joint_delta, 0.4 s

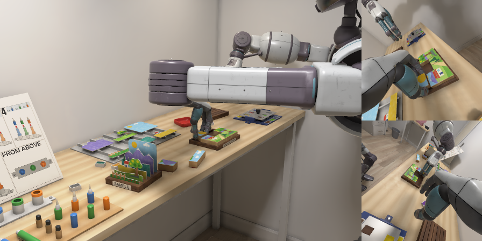R joints 64 81 -29 99 117 -80 -64, 598 -497 136, 1 0 -100, 24 97 1, 59, tips 21 18 154, 30 97 155, 5 97 155. L joints 120 14 -102 89 115 -47 -41, 646 -220 44, -1 -1 -100, 25 97 -1, 44, tips 21 -25 153, 30 -89 154, 6 -90 154. Torso joints 407. Base. Camera 150 1229 571, 36 -89 -30, -93 -37 0

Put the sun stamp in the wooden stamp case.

R500500500500500500500501t500500500i500499500m500499500 L493502502493498498491485t501488498i500508498m500504499 B500500500
